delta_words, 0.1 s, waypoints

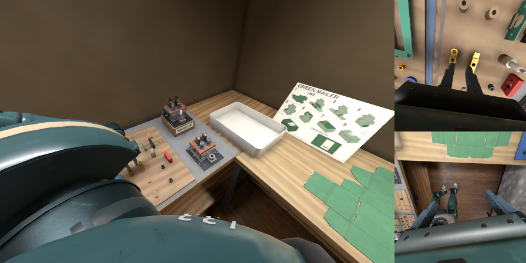R 453 90 -8, 0 100 0, 79 0 -62, 110. L -305 531 352, 0 100 0, 80 0 60, 26. Base. Head 38 42. Camera 582, 0 67 74, 100 0 0

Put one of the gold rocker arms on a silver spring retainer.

R right 0 L left 14 down 4 near 5 B499500500 E499500
